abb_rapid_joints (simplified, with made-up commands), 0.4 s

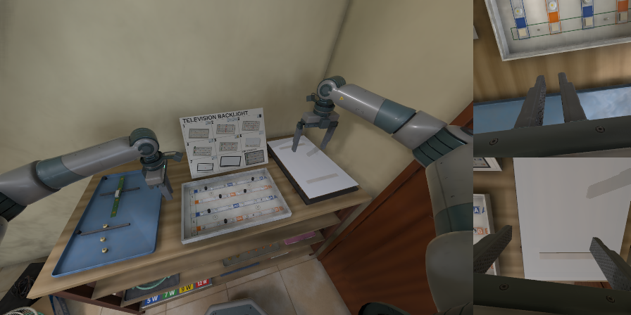R joints 85 52 -75 85 -94 100 -148, 660 -415 173, 0 0 -100, 0 -100 0, 128. L joints 75 43 -79 112 80 -95 -15, 558 206 76, 0 0 -100, -99 -11 0, 22. Torso joints 677. Base. Camera 140 -12 610, 75 -10 -66, -14 -99 0
T_ROB_R: MoveAbsJ [85.1,52.5,-75.3,84.7,-94.1,100.3,-148.5], v10, fine, tool0;
T_ROB_R: g_MoveTo 128.0;
T_ROB_L: MoveAbsJ [75.2,42.8,-78.7,112.3,80.0,-94.7,-15.5], v10, fine, tool0;
T_ROB_L: g_MoveTo 21.7;
Set_torso [677.3];
Set_base [0.0,0.0,0.0];

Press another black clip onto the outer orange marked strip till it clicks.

T_ROB_R: MoveAbsJ [85.1,52.4,-75.3,84.7,-94.1,100.3,-148.5], v10, fine, tool0;
T_ROB_L: MoveAbsJ [74.4,57.8,-78.4,116.1,81.6,-92.0,-26.2], v300, fine, tool0;
